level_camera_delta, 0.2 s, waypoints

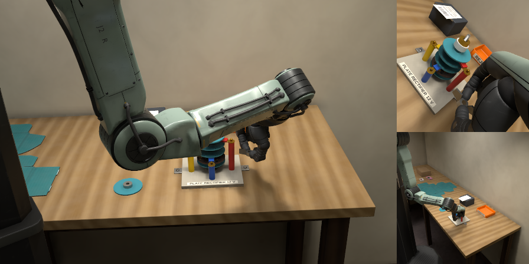R 102 587 976, -3 100 5, -38 -6 92, 3, tips 22 39 128, 24 68 131, 8 54 76, -14 52 67. Base. Camera 1528, -2 47 88, 100 5 0

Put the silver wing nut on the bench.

R538570467499502498497t501509496i502490494m500499501r500499500 B501500499
